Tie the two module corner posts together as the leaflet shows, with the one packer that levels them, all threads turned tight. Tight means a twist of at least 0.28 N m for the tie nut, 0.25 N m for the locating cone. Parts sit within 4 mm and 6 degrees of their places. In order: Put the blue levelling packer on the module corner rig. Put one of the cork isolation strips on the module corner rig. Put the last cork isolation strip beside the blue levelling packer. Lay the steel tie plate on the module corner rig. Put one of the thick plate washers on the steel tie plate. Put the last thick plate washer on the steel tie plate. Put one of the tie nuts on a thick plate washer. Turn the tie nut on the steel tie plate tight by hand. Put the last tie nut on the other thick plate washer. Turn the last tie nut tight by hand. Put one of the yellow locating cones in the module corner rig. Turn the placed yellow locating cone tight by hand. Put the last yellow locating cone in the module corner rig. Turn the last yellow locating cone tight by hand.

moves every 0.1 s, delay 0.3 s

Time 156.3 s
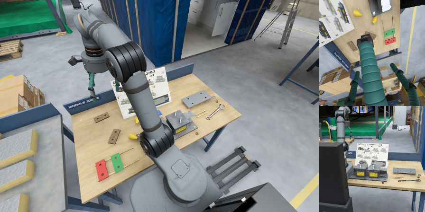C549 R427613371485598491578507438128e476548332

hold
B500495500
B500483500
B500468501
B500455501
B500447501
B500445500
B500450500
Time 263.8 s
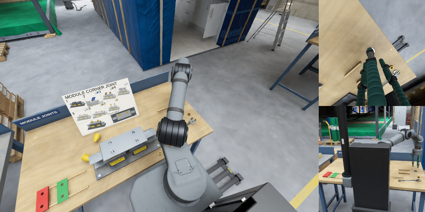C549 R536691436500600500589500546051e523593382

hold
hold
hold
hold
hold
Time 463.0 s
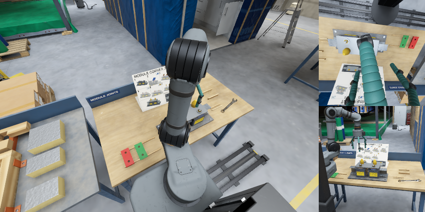C549 R535631376501600500477500403128e515541322

hold
hold
hold
hold
hold
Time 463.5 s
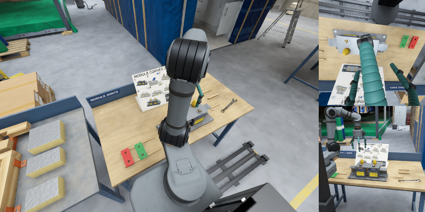C549 R535631376501600500477500403128e515541322

done
